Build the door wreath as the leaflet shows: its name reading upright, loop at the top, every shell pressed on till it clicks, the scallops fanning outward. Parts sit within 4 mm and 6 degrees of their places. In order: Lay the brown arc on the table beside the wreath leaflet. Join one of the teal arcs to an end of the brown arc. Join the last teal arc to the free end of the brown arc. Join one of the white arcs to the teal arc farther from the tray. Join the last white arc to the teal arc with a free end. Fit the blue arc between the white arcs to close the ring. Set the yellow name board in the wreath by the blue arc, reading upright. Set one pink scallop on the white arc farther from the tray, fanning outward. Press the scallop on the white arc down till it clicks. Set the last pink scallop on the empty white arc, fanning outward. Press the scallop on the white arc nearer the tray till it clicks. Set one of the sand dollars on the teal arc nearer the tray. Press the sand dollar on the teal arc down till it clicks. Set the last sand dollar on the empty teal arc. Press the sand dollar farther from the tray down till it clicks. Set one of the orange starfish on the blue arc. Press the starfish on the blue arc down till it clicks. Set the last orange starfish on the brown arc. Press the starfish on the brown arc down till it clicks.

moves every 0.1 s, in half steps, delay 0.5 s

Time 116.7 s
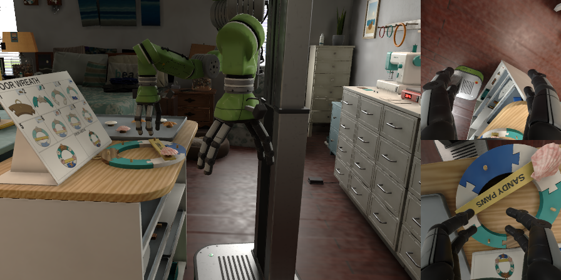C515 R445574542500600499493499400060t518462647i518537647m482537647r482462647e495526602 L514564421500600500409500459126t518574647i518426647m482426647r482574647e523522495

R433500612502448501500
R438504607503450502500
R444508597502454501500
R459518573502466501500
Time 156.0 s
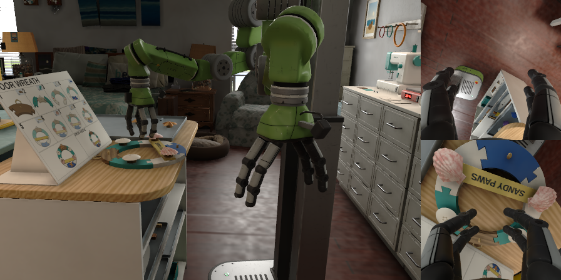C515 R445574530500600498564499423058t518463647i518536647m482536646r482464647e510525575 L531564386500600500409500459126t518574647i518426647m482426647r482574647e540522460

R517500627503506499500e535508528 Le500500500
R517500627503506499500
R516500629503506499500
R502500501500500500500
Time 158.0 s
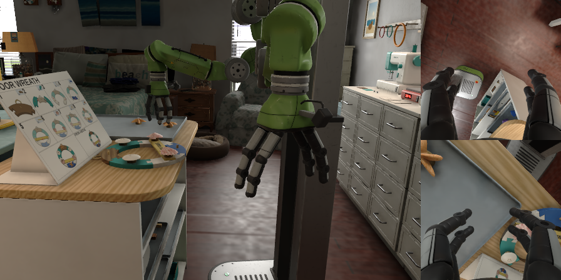C515 R451575580500600499558499418067t518459647i518541647m482541646r482459646e526526590 L531558385500600500409500459126t518574647i518426647m482426647r482574647e540515459

Re503496499 L501490503e500492500
Re503496499 L501492503e500494500
L502494504e500492500
L503492502e500490500
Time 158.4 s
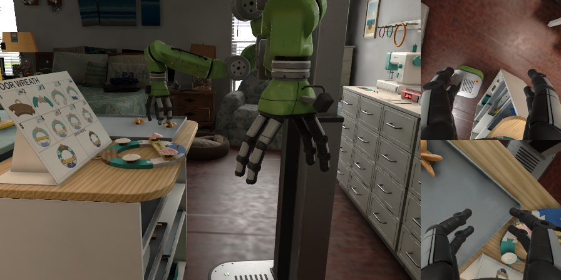C515 R451575580500600498558499418067t518459647i518541647m482541646r482459646e526524590 L531554385500600500409500459126t518574647i518426647m482426647r482574647e540511459

L502490501
hold
hold
hold
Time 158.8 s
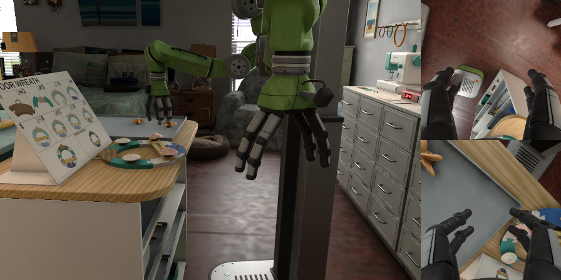C515 R451575580500600498558499418067t518459647i518541647m482541646r482459646e527523590 L531552385500600500409500459126t518574647i518426647m482426647r482574647e540510459

hold
hold
hold
hold
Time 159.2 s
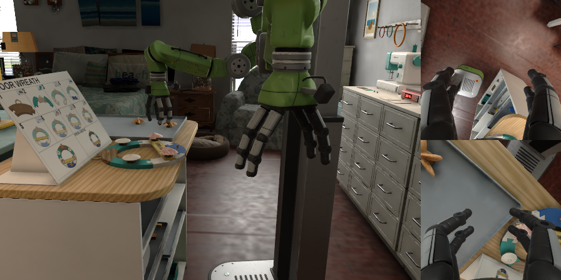C515 R451575580500600498558499418067t518459647i518541647m482541646r482459646e527523590 L531551385500600500409500459126t518574647i518426647m482426647r482574647e540509459

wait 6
R505500526
R508500554500502500500
R511498583500504500500
R514498604500506500500
R516500614500506500500
R516500614
R513504606502504501500
R512512593
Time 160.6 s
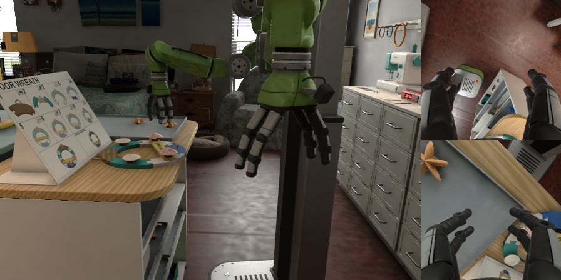C515 R452575587500600498557499418067t518459647i518541647m482541646r482459646e528523591 L531551385500600500409500459126t518574647i518426647m482426647r482574647e540509459

R510520569503504499500
R507526544
R503518523
R502506508
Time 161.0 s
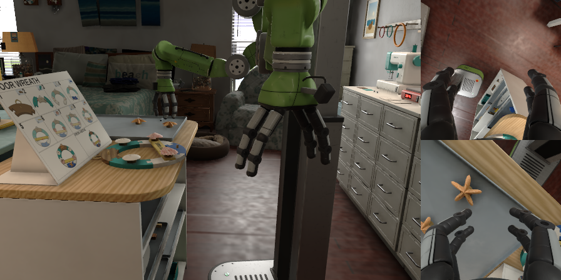C515 R454575611500600497554498416067t518459647i518541647m482541646r482459646e528524593 L531551385500600500409500459126t518574647i518426647m482426647r482574647e540509459

hold
hold
hold
R501518503
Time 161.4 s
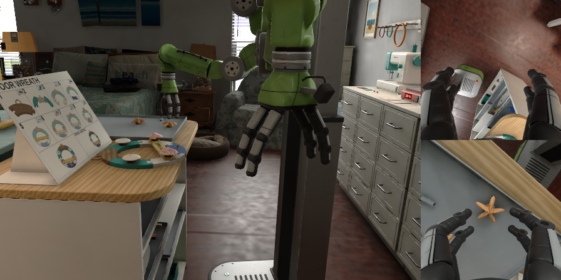C515 R456579623500600498553498415067t518459647i518541647m482541646r482459646e526526595 L531551385500600500409500459126t518574647i518426647m482426647r482574647e540509459

R501536503
R501540503
R502534501t500503500i500497500m500497500r500503500
R502522501t500505500i500495500m500495500r500505500
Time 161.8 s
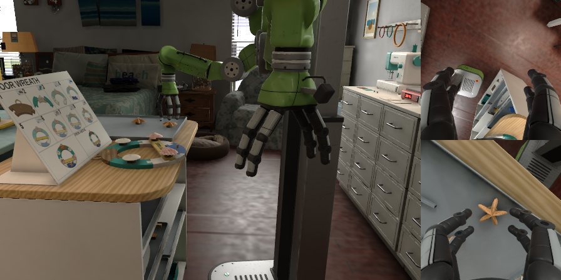C515 R456579624500600499552499415067t518459647i518541647m482541646r482459646e526526595 L531551385500600500409500459126t518574647i518426647m482426647r482574647e540509459

Rt500505500
R502502501t500505500i500495500m500495500r500505500
R503502502t500505500i500495500m500495500r500505500
Rt500505500i500495500m500495500r500505500
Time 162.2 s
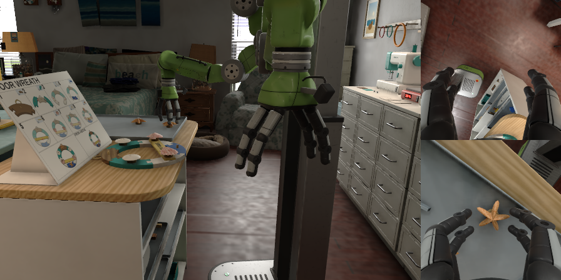C515 R456586624500600498552499415067t518459647i518541647m482541646r482459646e526529595 L531551385500600500409500459126t518574647i518426647m482426647r482574647e540509459

Rt500501500i500499500m500501500r500505500
R502500501t500502500i500497500m500497500r500502500
Ri500497499
hold
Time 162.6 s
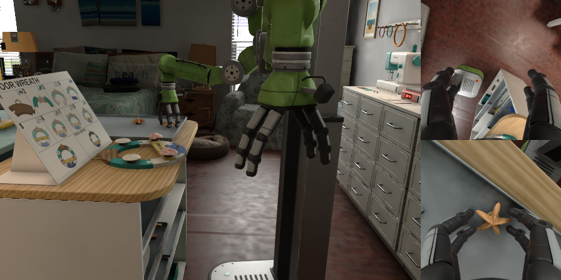C515 R456588624500600499552499415056t518465647i518536647m482536646r482464646e526530595 L531551385500600500409500459126t518574647i518426647m482426647r482574647e540509459

Rt500502499
R502502501
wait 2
R500474496
R499448486500502500500
R494434459
R492440428500504500500
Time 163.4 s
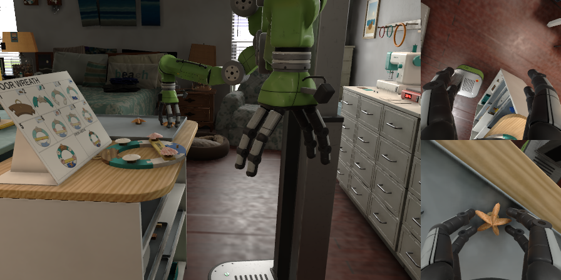C515 R456589624500600499552499415054t518466646i518535646m482535647r482465647e527530595 L531551385500600500409500459126t518574647i518426647m482426647r482574647e540509459

R489460402498506499500
R486484384498506499500
R488496376498508499500
R492500374497508501500
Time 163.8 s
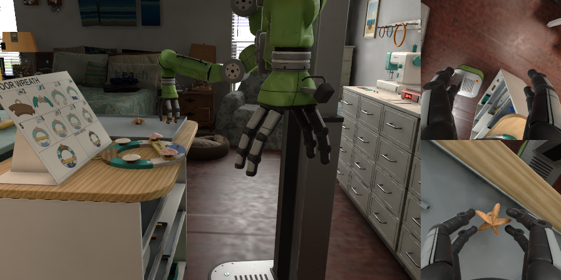C515 R455580619500600499552499414054t518466646i518535646m482535647r482465647e527526594 L531551386500600500409500459126t518574647i518426647m482426647r482574647e540509459

R499500373497506501500
R506500373497506501500
R517500375497508501500e494496487
R522498373496508500500e492500486
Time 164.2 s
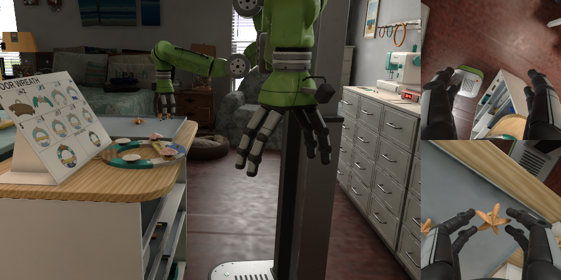C515 R453575596500600500547500412054t518466646i518535646m482535647r482465647e529523591 L531551385500600500409500459126t518574647i518426647m482426647r482574647e540509459

R530500376496506500500
R534500381497506501500
R536504389498506499500
R531510402498506499500
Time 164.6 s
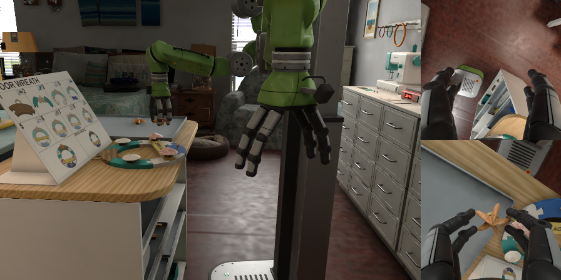C515 R454575569499600500542500409054t518466646i518535646m482535647r482465647e528521589 L531551385500600500409500459126t518574647i518426647m482426647r482574647e540509459

R523522427
R516530454496502500500
R509520477496502500500
hold
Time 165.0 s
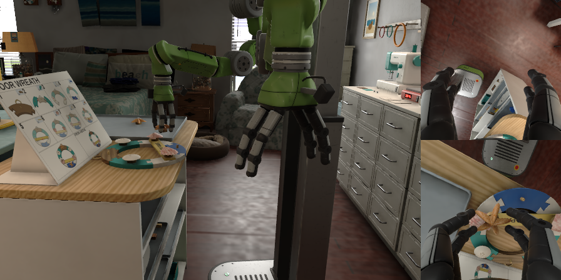C515 R461575543499600500538500408054t518466646i518535646m482535647r482465647e526520585 L531551385500600500409500459126t518574647i518426647m482426647r482574647e540509459

hold
hold
hold
hold
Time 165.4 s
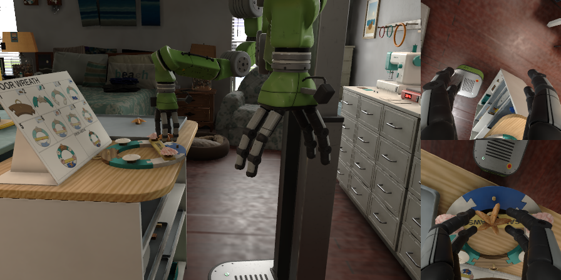C515 R464580532500600499536499407054t518466646i518535646m482535647r482465647e524521581 L531551385500600500409500459126t518574647i518426647m482426647r482574647e540509459

hold
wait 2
R518502509
R534506513
R537506515
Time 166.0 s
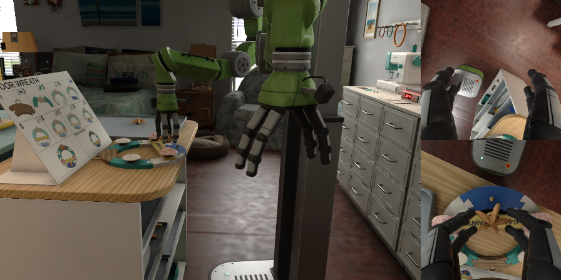C515 R464580532500600498536499407054t518466646i518535646m482535647r482465647e524521582 L531551385500600500409500459126t518574647i518426647m482426647r482574647e540509459

R533504515
R524506510
R511510504
R503514502
R501514503
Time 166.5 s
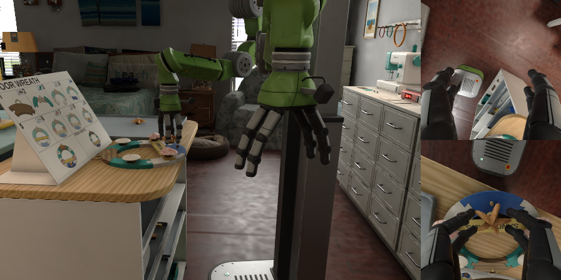C515 R468581533499600498536499407054t518466646i518535646m482535647r482465647e528522585 L531551385500600500409500459126t518574647i518426647m482426647r482574647e540509459

R501514503
R502514501
hold
hold
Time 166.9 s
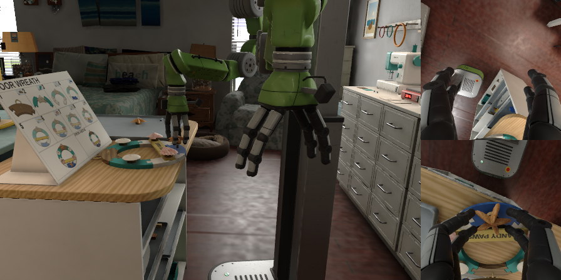C515 R472583535499600498536499407054t518466646i518535646m482535647r482465647e531522587 L531551385500600500409500459126t518574647i518426647m482426647r482574647e540509459

hold
Rt500501500i500498500m500498500
R501500503i500499500m500499500r500501500
Rt500499500i500501500m500501500r500499500
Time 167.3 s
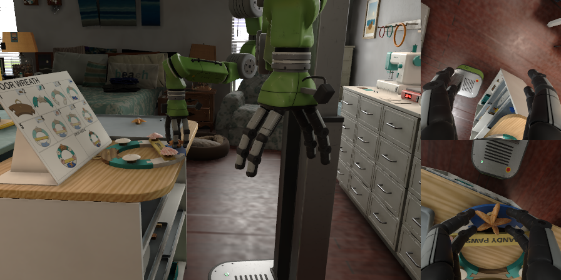C515 R472586535500600498536499407054t518466646i518535646m482535647r482465647e531523587 L531551385500600500409500459126t518574647i518426647m482426647r482574647e540509459

Rt500499500i500501500m500502500r500498500
Rt500498500i500502500m500502500r500497500
Rt500498500i500502500m500502500
Rt500498500
hold
Rm500501500
R502488501
R502476501t500503500i500497500m500497500r500503500
R503474499t500508500i500492500m500491500r500509500
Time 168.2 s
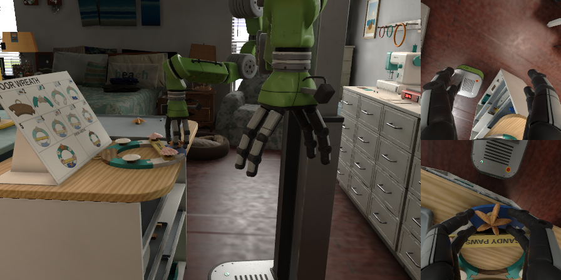C515 R472586535500600498536499407059t518463646i518537646m482537647r482462647e531523587 L531551385500600500409500459126t518574647i518426647m482426647r482574647e540509459

R505480499t500512500i500488500m500488500r500512500
R504486500t500512500i500488500m500488500r500512500
R502488501t500512500i500488500m500488500r500512500
Rt500503499i500495499m500494499r500506499
R501502503t500513495i500481493m500480493r500520493
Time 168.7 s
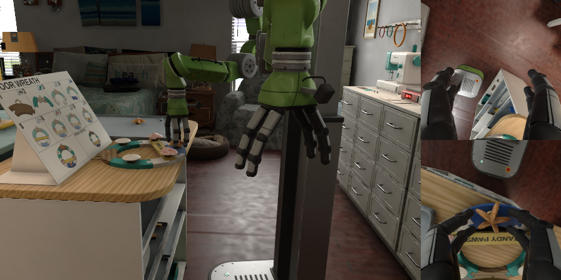C515 R472583535499600498536499407057t518464646i518537647m482537647r482463647e531522587 L531551385500600500409500459126t518574647i518426647m482426647r482574647e540509459

R501506503t500503500i500497500m500497500r500503500
R501506503t500507498i500490497m500490497r500510497
Rt500513495i500481492m500481492r500519492
Rt500499501i500501501m500500501r500500501
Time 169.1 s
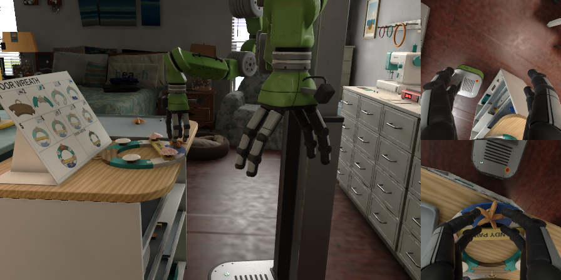C515 R473580534499600498536499407029t518478647i518523647m482523647r482477647e531521587 L531551385500600500409500459126t518574647i518426647m482426647r482574647e540509459

Rt500494503i500508504m500509504r500491504
R502500501i500514506
hold
R502504501
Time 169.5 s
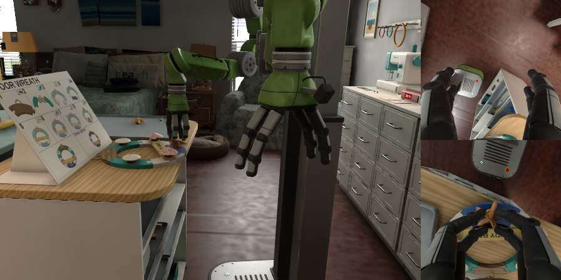C515 R473581534500600498536499407013t518485644i518514644m482513644r482487644e531521587 L531551385500600500409500459126t518574647i518426647m482426647r482574647e540509459

R501508503
R501514503
R503520502
R505524503r500498501
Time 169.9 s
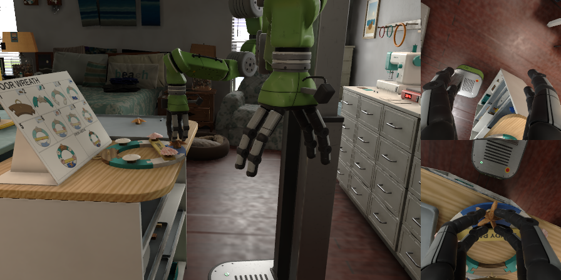C515 R473581534500600498536499407019t518482646i518517646m482516646r482484646e531521587 L531551385500600500409500459126t518574647i518426647m482426647r482574647e540509459

R505526503
R505526503
Rm500499499
Rt500502500i500498500m500497499r500501501
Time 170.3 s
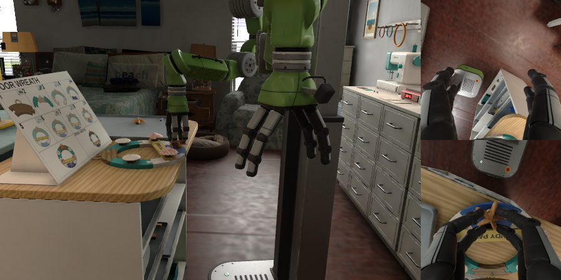C515 R472582534499600498536499407021t518482646i518518646m482518647r482483646e531522586 L531551385500600500409500459126t518574647i518426647m482426647r482574647e540509459

hold
hold
R502526504t500501500i500499500m500501500
R501518503t500499500i500501500m500503500r500499501
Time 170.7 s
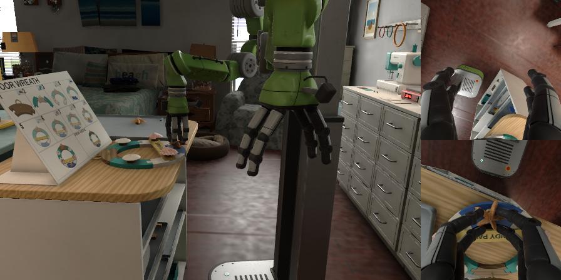C515 R472583534498600498536499407021t518481646i518518646m482518647r482482645e530522586 L532551386500600500409500459126t518574647i518426647m482426647r482574647e540509459

R501482503i500502501m500505501r500498502
R499444506e498486499
R486444524r500498501e501494503
R477476554t500496500i500504500m500504500r500497500e502504508
R464494583500502500500t500491501i500509500m500509500r500491500
R453498602500504500500t500486501i500514500m500514500r500486500
